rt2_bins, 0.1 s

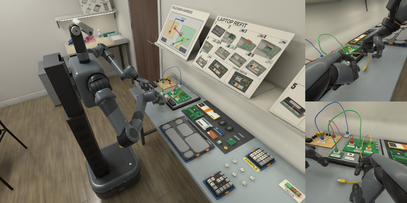R 465 -112 42, -3 51 -86, 99 -10 -10, 10, tips 17 28 107, 26 65 109, 6 44 75, -13 40 67. L 425 14 72, -10 -38 -92, -85 51 -11, 0, tips 35 -77 94, 30 -110 121, 6 -40 65, -13 -38 59. Base. Camera -11 -1042 877, 33 71 -62, 89 -46 -6

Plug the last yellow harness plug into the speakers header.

0 128 128 128 128 128 128 229 128 128 128 128 128 128 128 128 128 128 128 128 129 121 122 125 134 134 255 128 128 128 128 128 128 128 128 128 128 128 128 128 128 128
